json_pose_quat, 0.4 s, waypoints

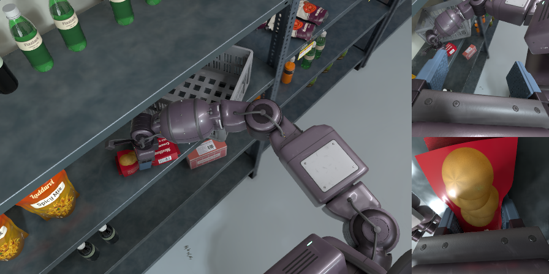R 807 -13 413, 8 18 -98, 92 -38 0, 52. L 332 182 813, 38 -86 -34, -90 -26 -36, 94. Camera 266 185 1415, 39 -35 -86, -69 -72 -2
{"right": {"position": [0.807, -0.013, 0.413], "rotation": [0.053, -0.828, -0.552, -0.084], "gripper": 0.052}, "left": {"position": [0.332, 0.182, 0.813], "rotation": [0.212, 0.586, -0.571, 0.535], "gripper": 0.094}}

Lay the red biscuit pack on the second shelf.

{"right": {"position": [0.808, -0.012, 0.432], "gripper": 0.041}}
